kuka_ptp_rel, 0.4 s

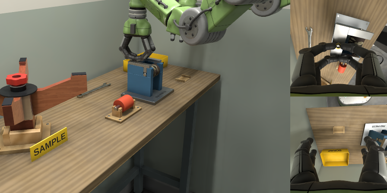R joints 6 -29 78 66 116 153 22, 441 -233 186, 0 0 -100, 3 100 0, 126, tips 18 -74 147, 18 74 147, -18 74 147, -18 -74 147. L joints -24 20 14 78 121 146 156, 520 4 126, 0 0 -100, -98 -18 0, 8, tips 18 11 130, 18 -13 131, -18 -6 130, -18 6 129. Torso joints 789. Base. Camera -32 922 447, 45 -80 -39, -87 -50 3

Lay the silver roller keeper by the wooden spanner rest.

R: PTP_REL {A1 -0.10, A2 -0.34, A3 1.89, A4 -1.11, A5 -1.07, A6 1.22, A7 -0.96}
R: GRIP(105.0)
R: SET_thumb({thumb_x 0.0, thumb_y 13.6, thumb_z 0.2})
R: SET_index({index_x 0.0, index_y -13.7, index_z 0.3})
R: SET_middle({middle_x 0.0, middle_y -13.7, middle_z 0.3})
R: SET_ring({ring_x 0.0, ring_y 14.2, ring_z 0.3})
L: PTP_REL {A1 0.70, A2 -2.50, A3 7.78, A4 -0.10, A5 -12.26, A6 14.26, A7 -16.38}
L: GRIP(0.0)
SET_torso({t1 -6.7})
